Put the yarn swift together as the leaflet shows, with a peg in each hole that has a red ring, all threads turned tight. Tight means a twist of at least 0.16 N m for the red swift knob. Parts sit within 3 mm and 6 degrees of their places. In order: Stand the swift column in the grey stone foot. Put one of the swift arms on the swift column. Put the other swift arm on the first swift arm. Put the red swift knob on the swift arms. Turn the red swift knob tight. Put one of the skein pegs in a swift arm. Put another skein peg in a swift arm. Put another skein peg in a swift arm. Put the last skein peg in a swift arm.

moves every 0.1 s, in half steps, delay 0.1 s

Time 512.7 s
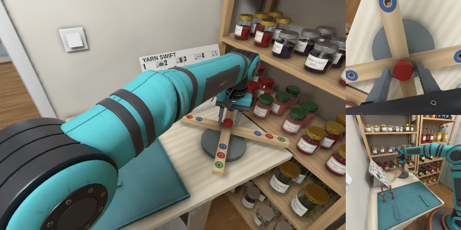C539 R551621388500600500401500512047

R499496498500370500500
R498496497500370500500
R498496497500370500500
R499496498500368500500
R499496498500376500500
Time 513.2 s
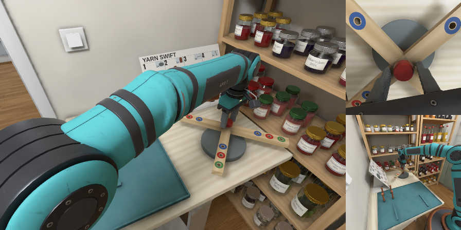C539 R551621388500600500439500421047

R499498498500412500500
R499498498500452500475
hold
R499496498500504500500
R499496498500548500500
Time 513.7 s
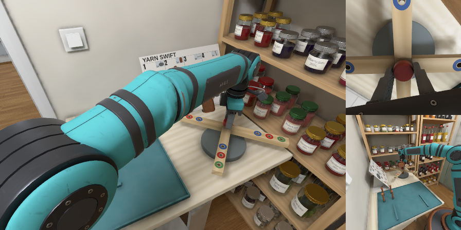C539 R551621388500600500486500401035

R499498498500592500500
R499498498500624500500
R499498498500632500500
R499498498500632500500
R499496498500632500500
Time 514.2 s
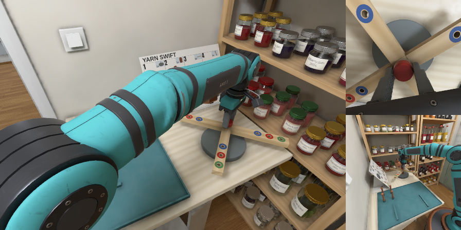C539 R551621388500600500415500447035

R499496498500632500500
R499496498500632500500
R499496498500632500500
R499498498500632500500
R499498498500632500500
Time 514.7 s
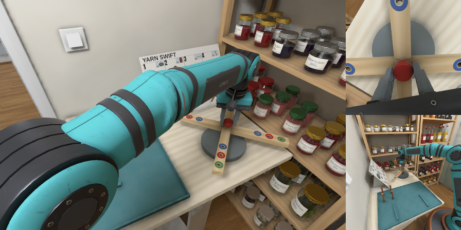C539 R551621388500600500407500537035

R499498498500632500500
R499498498502632499500
R499498498502632499500
R499498498500632500500
R499498498500632500500
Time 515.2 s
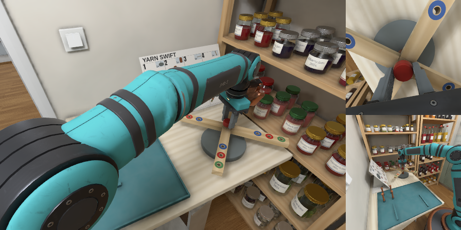C539 R551621388500600500485500599035

R499498498500632500500
R499496498500632500500
R499496498500634500500
R499496498500632500500
R499496498500632500500
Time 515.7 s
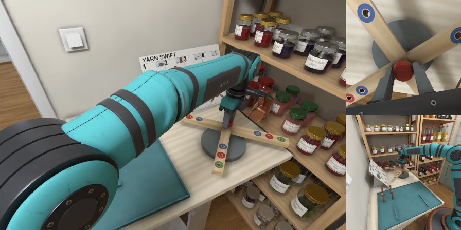C539 R551621388500600500579500562035

R499498498500632500500
R499498498500632500500
R499498498500624500500
R499496498500586500500
R499496498500542500500
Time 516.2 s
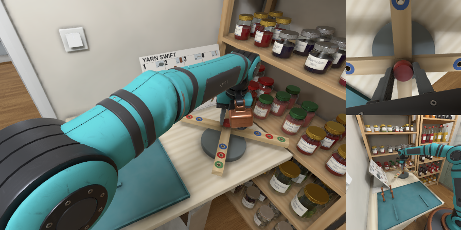C539 R551621388500600500594500467035

hold
hold
hold
R499496498500500500512
R499496498500492500500
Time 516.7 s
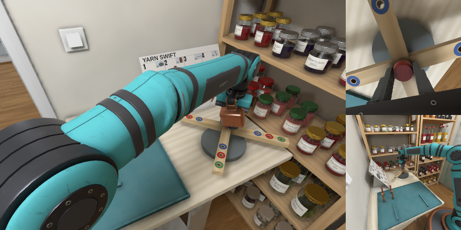C539 R551621388500600500590500457038

R499496498500452500500
R499498498500410500500
R499498498500378500500
R498498497500370500500
R498496497500368500500
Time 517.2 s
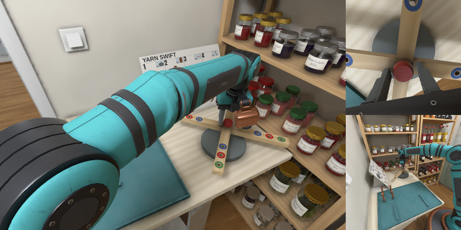C539 R551621388499600500598501522047

R498496497502370499500
R499496498502370499500
R499496498502368499500
R499496498502368499500
R498498497502368499500
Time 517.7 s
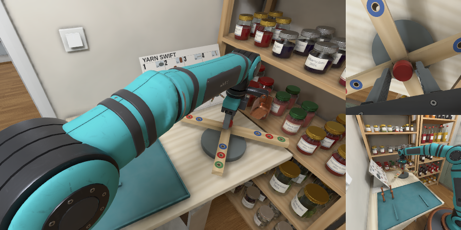C539 R551621388500600500530500595047

R498498497500370500500
R498496497500370500500
R499496498500370500500
R499496498502368499500
R499496498502368499500
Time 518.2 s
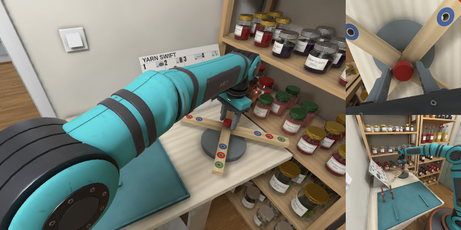C539 R551621388500600500434500575047

R499498498500368500500
R499498498500370500500
R499498498501370502500
R498496497501370502500
R498496497500368500500
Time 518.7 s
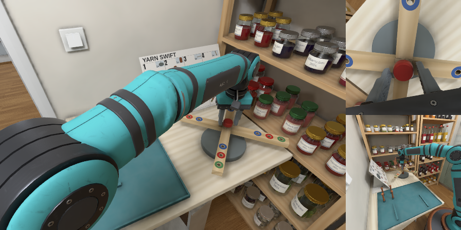C539 R551621388500600500402500481047

R499496498500368500500
R499496498500368500500
R499498498500370500500
R499498498500376500500
R499498498500412500500
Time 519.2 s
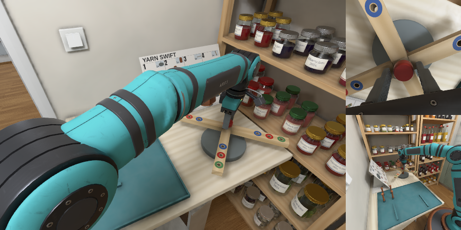C539 R551621388500600500466500406047

R499496498500452500475
hold
R498496497500506500500
R499496498500548500500
R499496498500592500500
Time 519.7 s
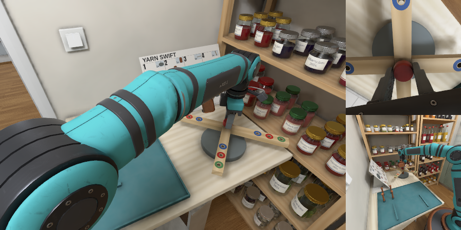C539 R551621388500600500478500403034

R499496498500622500500
R499496498500632500500
R499496498500632500500
R499496498500632500500
R499496498500632500500
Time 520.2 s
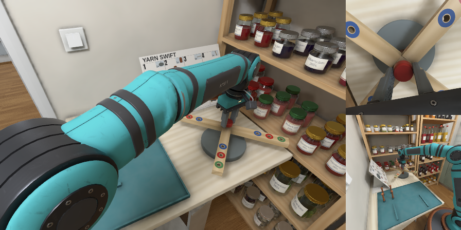C539 R551621388500600500406500466034

R499496498500632500500
R499496498500632500500
R499496498500632500500
R499496498500632500500
R499496498500632500500
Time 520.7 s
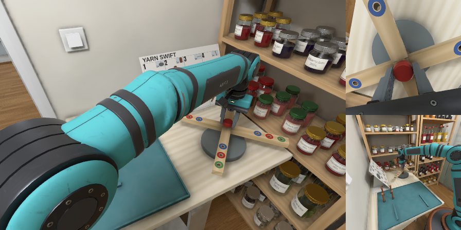C539 R551621388500600500423500564034

R499496498500632500500
R499496498500632500500
R499496498500632500500
R499496498500632500500
R499496498500632500500
